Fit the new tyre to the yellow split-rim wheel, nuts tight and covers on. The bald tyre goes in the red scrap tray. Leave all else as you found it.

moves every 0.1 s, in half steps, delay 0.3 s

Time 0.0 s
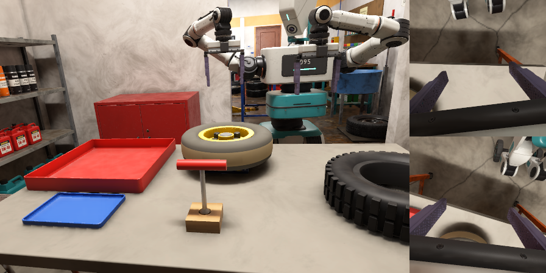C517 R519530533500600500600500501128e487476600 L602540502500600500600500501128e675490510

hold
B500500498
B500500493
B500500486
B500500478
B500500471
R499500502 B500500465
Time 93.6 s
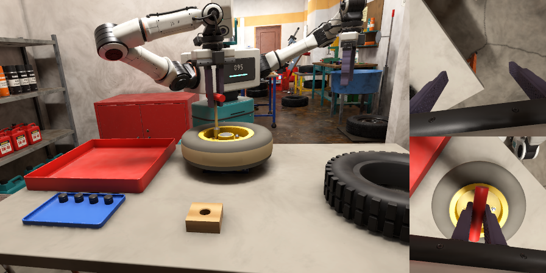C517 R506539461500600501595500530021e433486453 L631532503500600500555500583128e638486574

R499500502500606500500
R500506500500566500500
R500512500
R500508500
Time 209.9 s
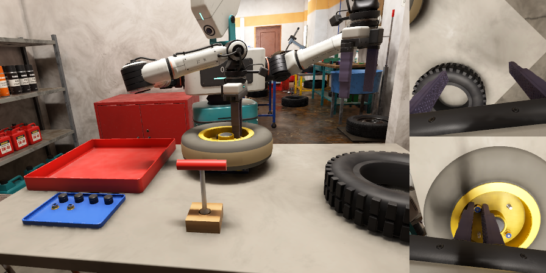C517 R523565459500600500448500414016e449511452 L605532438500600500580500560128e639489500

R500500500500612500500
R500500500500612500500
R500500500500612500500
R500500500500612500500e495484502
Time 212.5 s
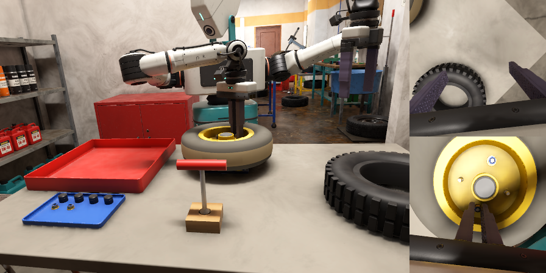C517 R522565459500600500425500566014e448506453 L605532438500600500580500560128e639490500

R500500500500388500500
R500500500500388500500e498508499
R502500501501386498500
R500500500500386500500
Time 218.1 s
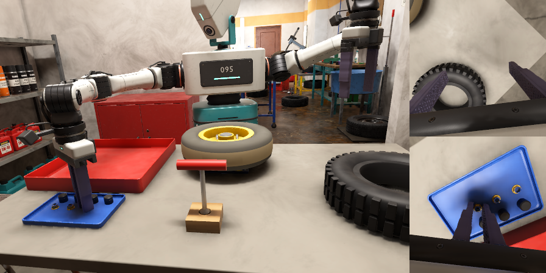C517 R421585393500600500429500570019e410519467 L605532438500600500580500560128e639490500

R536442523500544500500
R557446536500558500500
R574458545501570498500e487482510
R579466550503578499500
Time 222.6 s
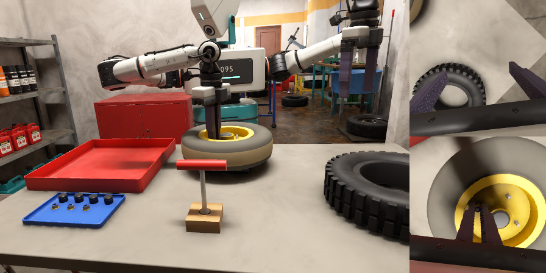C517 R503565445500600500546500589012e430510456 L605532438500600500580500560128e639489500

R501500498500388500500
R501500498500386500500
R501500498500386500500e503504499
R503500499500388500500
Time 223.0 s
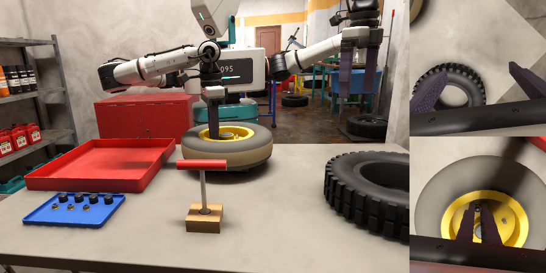C517 R503565445500600500462500592012e430512456 L605532438500600500580500560128e639490500

R503500499500388500500
R503500499501386498500e497496501
R503500499501386498500e497480503
R503500499500386500500
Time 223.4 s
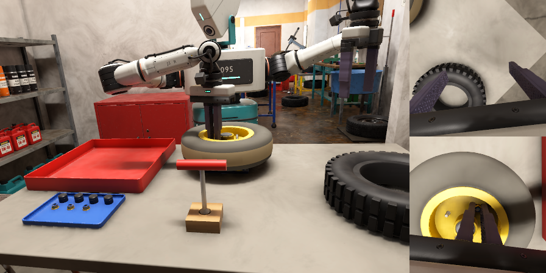C517 R503565445500600500405500530012e431513456 L605532438500600500580500560128e639490500

R503500499498386499500
R503500499501390498500e500502500
R503500499501404498500
R503500499498424499500
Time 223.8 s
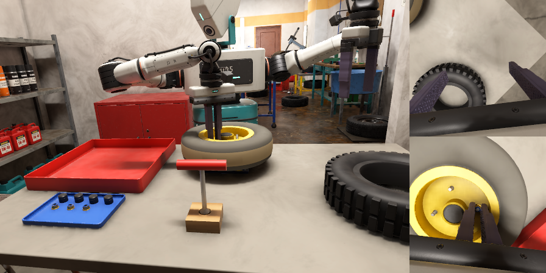C517 R503565445499600500416500446012e431512456 L605532438500600500580500560128e639490500

R500498500498458499500
R502494501500486500500
hold
hold
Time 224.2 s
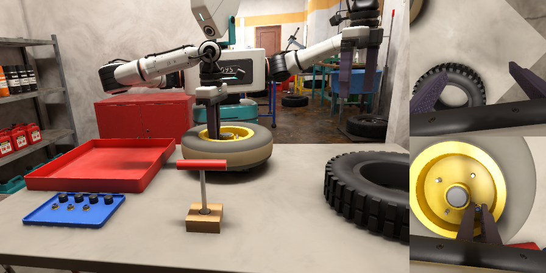C517 R503565445500600500463500407012e431512456 L605532438500600500580500560128e639490500

hold
R500484500
R497468497501504498500
R482450486501516498500
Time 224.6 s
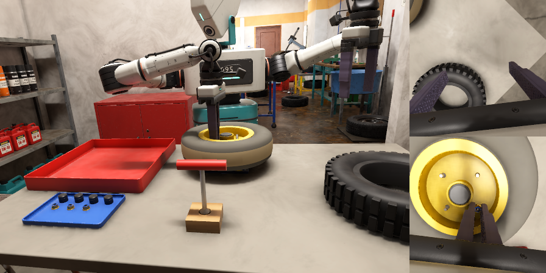C517 R503564445499600500469500405012e431512456 L605532438500600500580500560128e639490500

R462442472500530500500e477458514
R436460455499542502500e458458524
R419486439500550500500e447480528
R411502433500556500500e447500528
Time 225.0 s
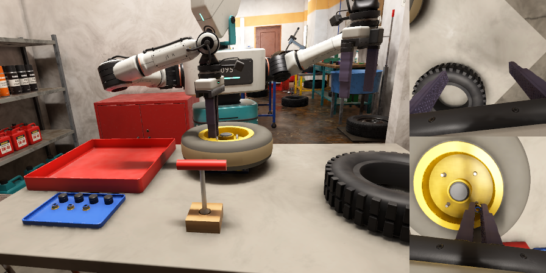C517 R501555443501600500461500408012e428506458 L605532438500600500580500560128e639490500

R409506433499560502500e458506524
R411514433499562502500e463510522
R414524437499564502500e468512519
R415534437499564502500e474516515
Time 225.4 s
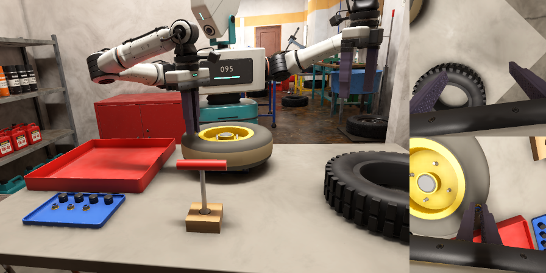C517 R483552429501600500428501431012e417504464 L605532438500600500580500560128e639490500

R417540438499564502500e479514513
R417542438497562501500
R418542436497560501500
R418542436497554501500
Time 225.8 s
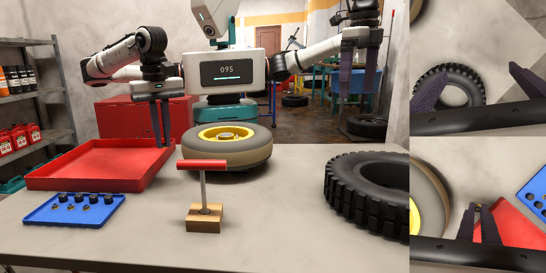C517 R464558415500600501403501474012e412507467 L605532438500600500580500560128e639489500

R417544438499548502500
R423550440497542501500
R431556446497532501500
R454556464497516501500
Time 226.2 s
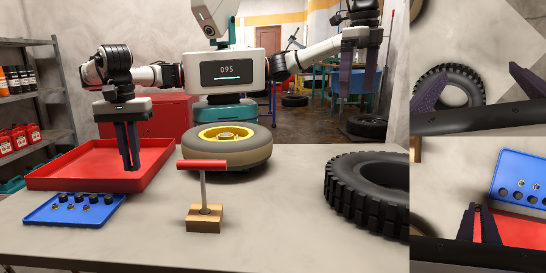C517 R447567403500600501401500513012e411511467 L605532438500600500580500560128e639490500

R482552482497504501500
R497538492
R501524498
hold
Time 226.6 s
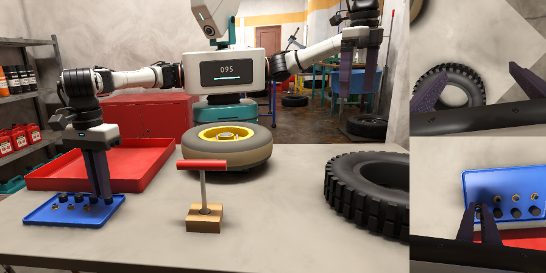C517 R433578392501600501407500537012e414515464 L605532438500600500580500560128e639490500

hold
R500500500
hold
R500502500500500500510
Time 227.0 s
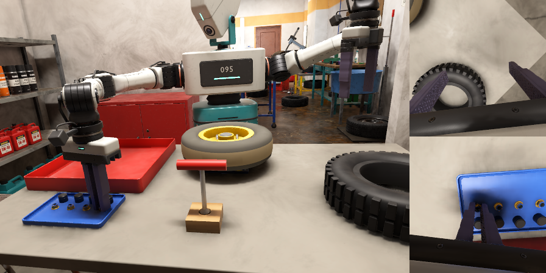C517 R432584391500600500407500537012e414518464 L605532438500600500580500560128e639490500

R502500501500500500507
hold
R500500500
hold
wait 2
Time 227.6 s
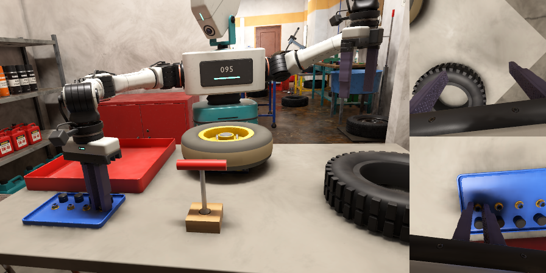C517 R432584391500600500407500537019e414518464 L605532438500600500580500560128e639490500

hold
R500486500500502500500 L487502501500498500460
R500468500500506500500 L468508504500496500460
R501442503500514500500 L442514511500492500460e489490489
R502418505500522500500 L417518514500486500500e482486482
R503400508500530500500 L401520516499480502460e472484473
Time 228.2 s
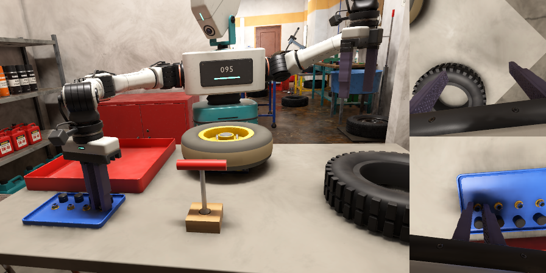C517 R432582391500600500408500538019e414517464 L603533438500600500580500560128e638489499

R504394510502538501500 L391524518499476502474
R505390513503542499500 L389524517499472502500
R505392513500540500500 L389526517501468503500
R504398510500534500500 L389526517501466503500e443478459
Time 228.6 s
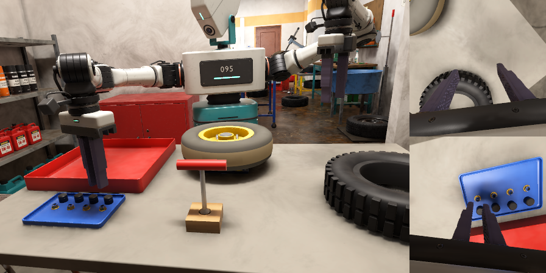C517 R433563392500600499417500556019e415508464 L584537441501600500571500570065e632486493

R504410510502526501500 L388524519499466502500e436476461
R503436508502516501500 L389524517499466502500e429480462
R503462503 L389524517499466502500e424482465
R499484502500502500500 L390524516499468502500e419484467
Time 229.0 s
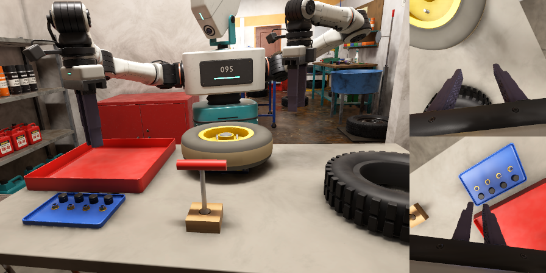C517 R434542395500600499434501575019e418500464 L562542444501600500555499584064e623483486

R500496500 L389524517499472502500e413488469
R500500500 L389526517499476502500e410494472
L394532515499478502500e411502475
L422554511499486502500e433514479
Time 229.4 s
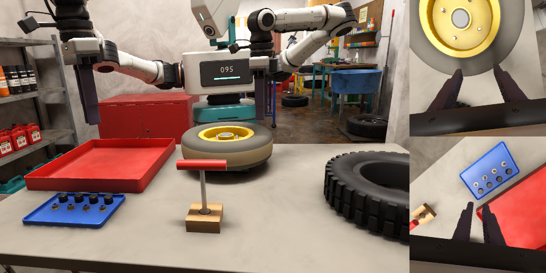C517 R434532396500600500440500580019e422495464 L534548449501600500529500596064e601478476

L452570506499494502500e458524481
L478560502e482522486
L494540500499500502474
L498518499499500502500
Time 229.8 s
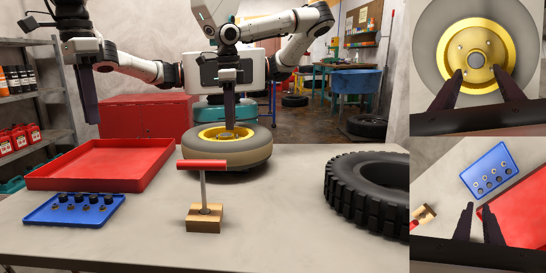C517 R434532396500600500440500580019e421495464 L516556452501600500517500599064e587479472

hold
L501500498
hold
hold
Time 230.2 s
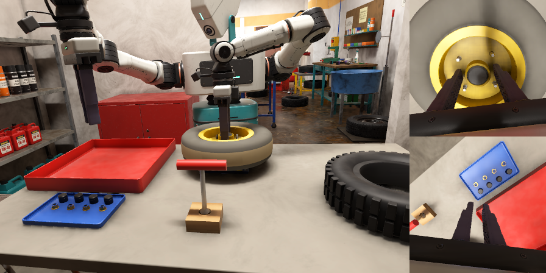C517 R434532396500600500440500580019e422495464 L513565452500600500516500599056e584482470

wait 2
L501486498
L501472498
L500454500
L502442501
L511436500
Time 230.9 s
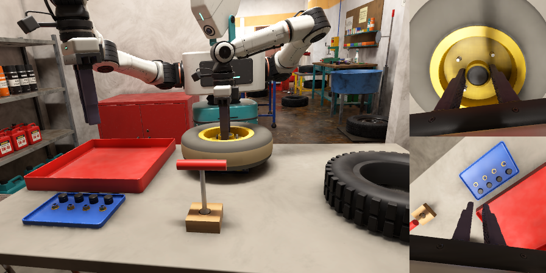C517 R434532396500600500440500580019e422495464 L513564452500600500516500599050e584482470

L527444498
L555464497
L583484497
L597492494e587500525
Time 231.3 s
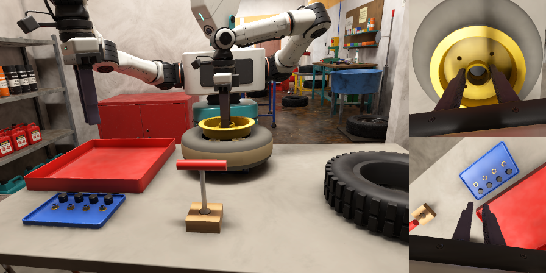C517 R434532396500600500440500580019e422495464 L514553452500600500516500599050e587477473

L602494494e587504529
L603494497e586510533
L603494497e582512538
L604494495e578516543
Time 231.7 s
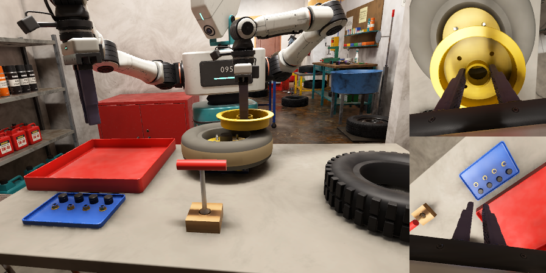C517 R434532396500600500440500580019e422495464 L533551451500600500516500599050e606478478

L602496494e572520545
L599508495e568524545
L592526497e562530543
L570556498e545538527
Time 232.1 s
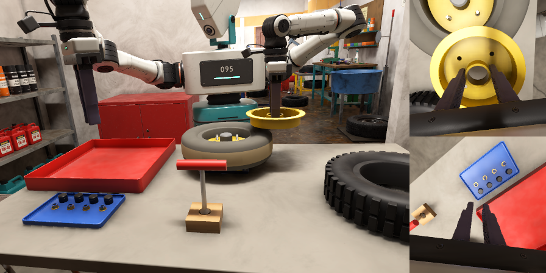C517 R434532396500600500440500580019e422495464 L556551450500600500516500599050e624482488

L546578497e530540512
L529588499e519538501
L518588499e512534496
L508572501e505526493
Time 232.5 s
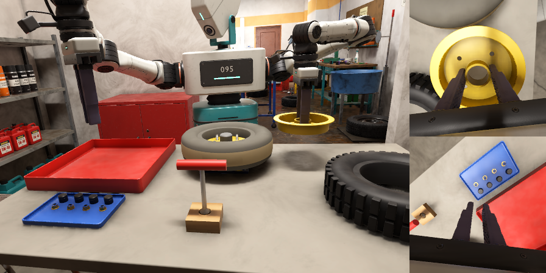C517 R434532396500600500440500580019e422495464 L574561449500600500516500599050e635491494

L502552501e499522491
L499530502e499514493
L499514502e498508495
L498502499e497502497
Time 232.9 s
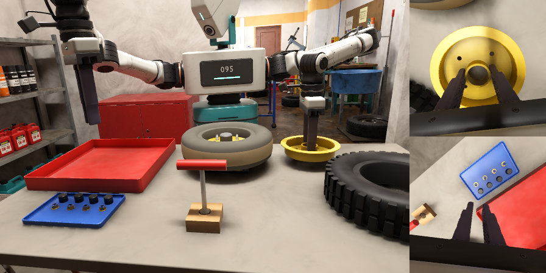C517 R434532396500600500440500580019e422495464 L578580449500600500516500599050e637498493

Le498498499
hold
hold
L499500502500500500514
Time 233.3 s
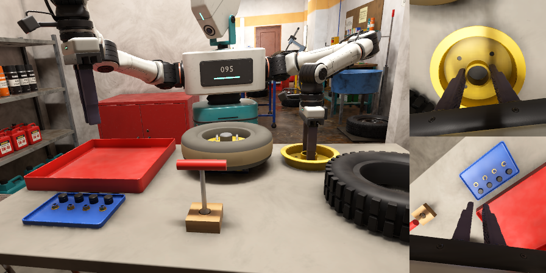C517 R434532396500600500440500580019e421495464 L578584449500600500516500599050e637499492

hold
hold
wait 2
L502502501
hold
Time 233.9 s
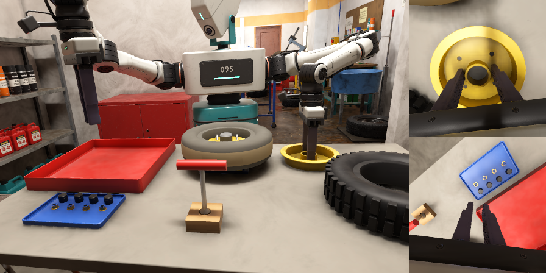C517 R434532396500600500440500580019e421495464 L578584449500600500516500599064e637499492

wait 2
R511502505500502500540 L500488500
R529506509500502500540e491494507 L502474501
R553512517500506500540e490490509 L506450500
R574518526500510500540e490492509 L514430503
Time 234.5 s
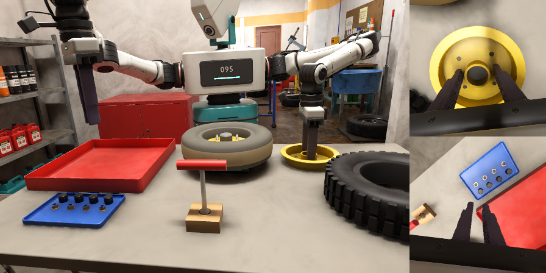C517 R435532396500600500441500581019e421495464 L578583449500600500516500599064e637499492

R589524532500512500540e494500504 L524416504
R599524534501516498540e503504497 L537410504
R602524535501520498531e515502489 L545410506
R603524533501522498500e523502486 L550412505
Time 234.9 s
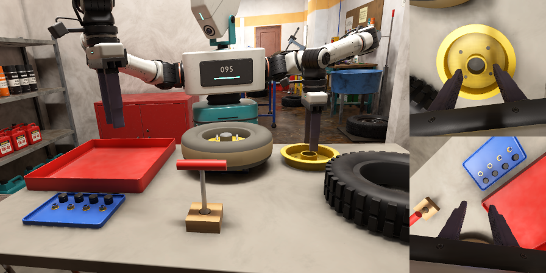C517 R448536400499600499445500584057e419494465 L580571450500600500516500599064e638496495

R602526535501522498500e529504482 L550412505
R602526535501522498500e537504478 L549412507
R602526535501522498500e541502480 L545420506
R602524535501522498500e547500480 L539432505
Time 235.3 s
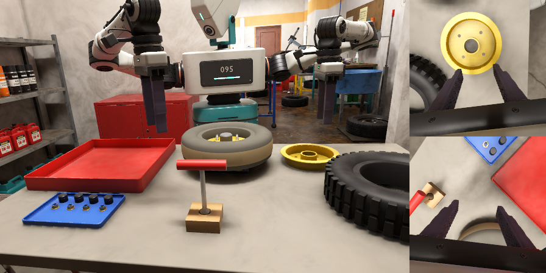C517 R473542409500600499460500592090e424495463 L592549451500600500516501599064e643490506

R601524533501520498500e554500479 L526452504
R600526534501518498500e558500480 L514472502
R599532534500516500500 L507488499
R591540531500512500500
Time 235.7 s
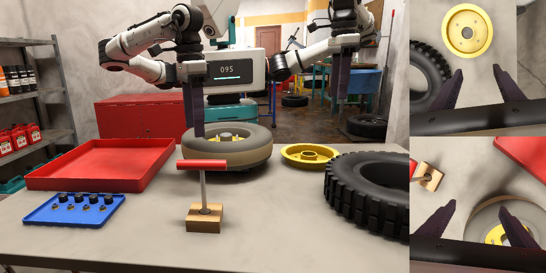C517 R496548417500600500476500597090e434495458 L600534452500600500516500599064e643488510

R564556522501508498500 L500500500
R536570513
R514560503
R504538502e499512497
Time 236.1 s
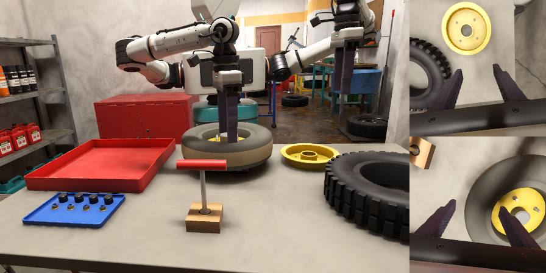C517 R515557424499600500486500599090e447497454 L601532452500600500516500599064e643487510

R500516500
hold
R498500499
R498500499500500500465
